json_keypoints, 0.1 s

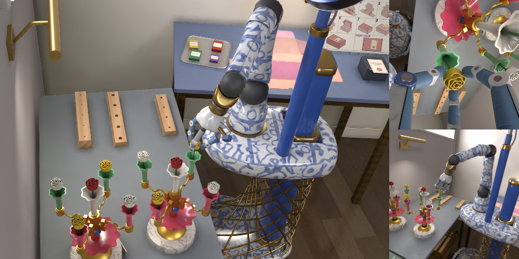R 294 317 342, 34 5 -94, 94 -1 34, 31, tips 0 -24 146, 19 11 147, -22 12 147. Base. Camera 465 1489 1489, -10 -73 -68, -99 5 10
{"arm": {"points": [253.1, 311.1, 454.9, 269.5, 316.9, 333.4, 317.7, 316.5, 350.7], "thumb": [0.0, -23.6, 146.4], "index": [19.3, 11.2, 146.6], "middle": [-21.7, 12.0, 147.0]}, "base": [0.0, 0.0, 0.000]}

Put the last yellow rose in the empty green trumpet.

{"arm": {"points": [253.4, 310.9, 442.5, 271.0, 316.2, 321.6, 315.7, 315.9, 337.4], "thumb": [0.0, -22.0, 146.0], "index": [17.9, 9.8, 146.3], "middle": [-19.4, 10.6, 146.5]}}
